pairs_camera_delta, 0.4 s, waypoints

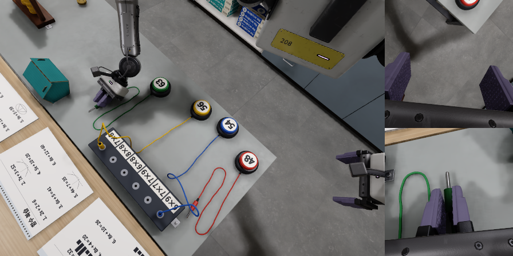R -342 -98 823, -68 72 14, -68 -69 22, 13. L 366 124 531, -38 23 89, 30 -88 36, 94. Base. Camera 775, 13 -42 -90

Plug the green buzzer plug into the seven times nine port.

R: position x=+30 y=-71 z=-129 rotation rx=+1.1 ry=+9.0 rz=+1.0 grip=-13 | L: position x=-1 y=+0 z=+0
